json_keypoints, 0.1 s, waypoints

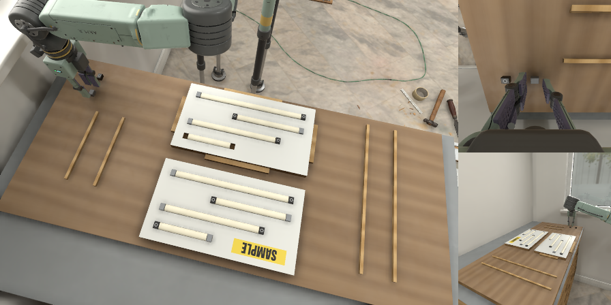R 638 -268 57, 0 0 -100, 100 8 0, 30. Base. Camera 971 246 737, -36 -9 -93, -31 95 3
{"arm": {"points": [637.9, -268.6, 176.8, 613.3, -270.5, 56.7, 663.1, -266.4, 56.9]}, "base": [0.0, 0.0, 0.000]}

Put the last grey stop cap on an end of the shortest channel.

{"arm": {"points": [638.5, -268.5, 164.8, 613.3, -270.5, 44.9, 663.1, -266.4, 44.7]}, "base": [0.2, 0.4, 0.000]}
